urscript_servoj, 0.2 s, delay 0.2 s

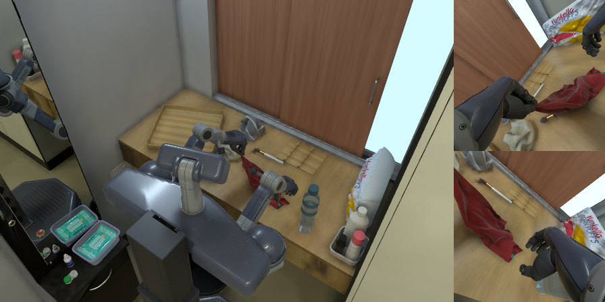R joints -66 41 54 101 -38 -84 0, 505 -41 900, 0 0 -100, 100 -4 0, 39, tips 14 20 125, 21 74 126, 4 74 125, -12 75 121, -28 76 109. L joints 40 39 -34 99 46 -79 -19, 564 203 960, 23 -14 -96, -83 48 -27, 0, tips 14 -41 125, 25 -48 125, 4 -48 126, -12 -47 121, -28 -49 110. Torso joints 551. Base. Camera -453 -498 2235, 55 43 -72, 60 -80 -1
servoj([-1.1568, 0.7173, 0.9417, 1.7613, -0.6677, -1.4714, -0.0025]) # right
rq_move(150) # right
set_thumb([0.014, 0.020, 0.125]) # right
set_index([0.021, 0.074, 0.126]) # right
set_middle([0.004, 0.074, 0.125]) # right
set_ring([-0.012, 0.075, 0.121]) # right
set_little([-0.028, 0.076, 0.109]) # right
servoj([0.6972, 0.6775, -0.6013, 1.7249, 0.8101, -1.3865, -0.3273]) # left
rq_move(255) # left
set_thumb([0.014, -0.041, 0.125]) # left
set_index([0.025, -0.048, 0.125]) # left
set_middle([0.004, -0.048, 0.126]) # left
set_ring([-0.012, -0.047, 0.121]) # left
set_little([-0.028, -0.049, 0.110]) # left
set_torso([0.551])
set_base([0.000, 0.000, 0.0000])

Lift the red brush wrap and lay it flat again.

servoj([-1.1553, 0.7194, 0.9408, 1.7609, -0.6698, -1.4768, -0.0058]) # right
set_thumb([0.015, 0.020, 0.125]) # right
set_index([0.021, 0.074, 0.125]) # right
set_middle([0.004, 0.075, 0.125]) # right
set_ring([-0.012, 0.074, 0.121]) # right
set_little([-0.028, 0.077, 0.109]) # right
servoj([0.6579, 0.7088, -0.5807, 1.7370, 0.7947, -1.3500, -0.2685]) # left
set_thumb([0.018, -0.065, 0.115]) # left
set_index([0.019, -0.036, 0.120]) # left
set_middle([0.005, -0.043, 0.122]) # left
set_ring([-0.012, -0.048, 0.122]) # left
set_base([0.000, 0.000, 0.0003])
